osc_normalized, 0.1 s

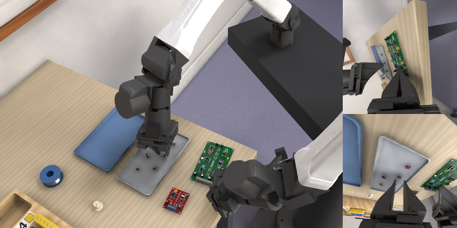R 516 -112 30, 24 34 -91, -81 59 1, 20. L 424 -5 16, 41 -69 -59, -22 55 -80, 0. Camera 636 405 771, -19 -63 -76, -92 39 -10

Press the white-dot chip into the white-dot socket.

[0.000, 0.000, 0.000, 0.000, 0.000, 0.000, 0.47, 0.000, 0.000, 0.000, 0.000, 0.000, 0.000, 1.00]
